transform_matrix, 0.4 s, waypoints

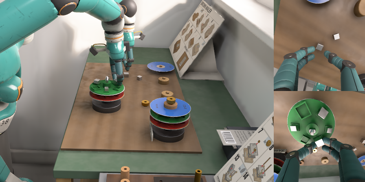R 453 180 105, 10 13 -99, -27 96 10, 13, tips 0 -15 145, 12 16 147, -12 14 145. L 450 432 61, 0 0 -100, 51 -86 0, 24, tips 0 21 146, 12 -20 146, -12 -20 146. Base. Camera 571 -882 567, -5 90 -43, 100 7 5
right matrix: -0.957 -0.269 0.105 0.453 -0.255 0.958 0.129 0.180 -0.135 0.097 -0.986 0.105; gripper: 0.013; thumb: 0.000 -0.015 0.145; index: 0.012 0.016 0.147; middle: -0.012 0.014 0.145
left matrix: 0.863 0.505 -0.004 0.450 0.505 -0.863 0.000 0.432 -0.004 -0.002 -1.000 0.061; gripper: 0.024; thumb: 0.000 0.021 0.146; index: 0.012 -0.020 0.146; middle: -0.012 -0.020 0.146
base: 0.000 0.000 0.000

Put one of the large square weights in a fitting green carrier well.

right matrix: -0.956 -0.274 0.104 0.453 -0.260 0.957 0.130 0.180 -0.135 0.097 -0.986 0.105; gripper: 0.018; thumb: 0.000 -0.019 0.146; index: 0.012 0.020 0.147; middle: -0.012 0.017 0.145
left matrix: 0.863 0.505 -0.004 0.450 0.505 -0.863 0.000 0.431 -0.004 -0.002 -1.000 0.035; gripper: 0.026; thumb: 0.000 0.022 0.146; middle: -0.012 -0.021 0.146
